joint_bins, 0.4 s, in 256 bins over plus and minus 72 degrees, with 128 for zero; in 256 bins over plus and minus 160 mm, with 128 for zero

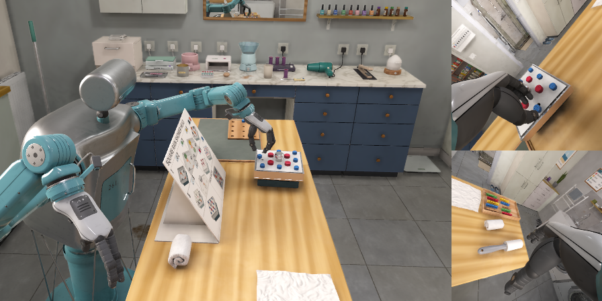R joints 145 84 -82 95 -106 105 -148, 465 -553 1072, 0 0 -100, 87 -50 0, 96, tips 15 -12 123, 21 106 124, 4 106 125. L joints 111 54 -73 103 69 -84 48, 622 268 948, 0 0 -100, -100 -1 0, 25, tips 15 -26 124, 23 -66 125, 6 -66 125. Torso joints 135. Base. Camera 836 -1047 1588, -23 87 -44, 97 26 1

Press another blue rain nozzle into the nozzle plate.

128 128 128 128 128 128 128 255 128 128 128 128 128 128 128 128 128 124 129 127 130 126 130 130 52 128 127 128 128 128 128 128 129 128 128 128 128 128
